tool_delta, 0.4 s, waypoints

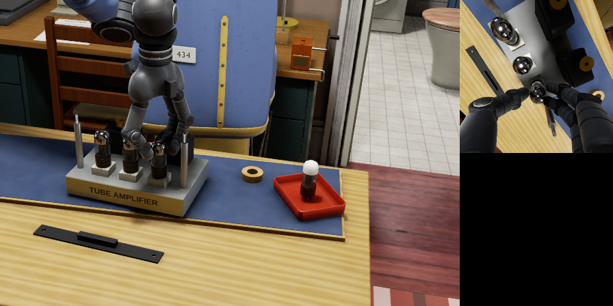R -111 582 1054, 1 100 0, 72 -1 69, 28, tips 0 -25 175, 15 26 178, -15 25 178. Camera 725, 2 49 87, 100 -5 0

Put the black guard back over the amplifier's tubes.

R500499488500500500501t500499500i500498499m500498499
